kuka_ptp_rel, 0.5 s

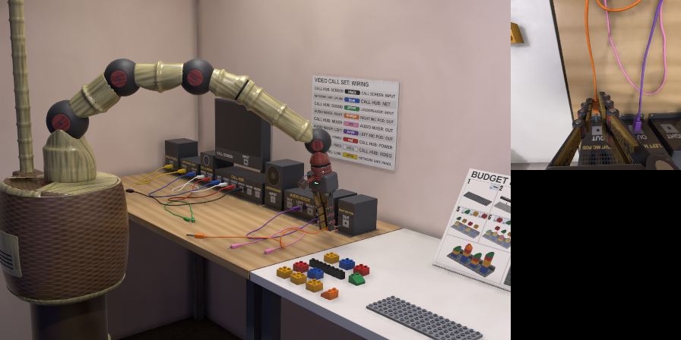R joints 45 53 25 45 9 48 -46, 632 -560 851, 19 -2 -98, 8 100 -1, 13. Torso joints 249. Base. Camera -850 -1828 1451, 66 72 -21, 74 -68 0

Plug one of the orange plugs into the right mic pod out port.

PTP_REL {A1 -0.26, A2 1.13, A3 -0.76, A4 -1.09, A5 -0.15, A6 0.70, A7 0.45}
GRIP(0.0)
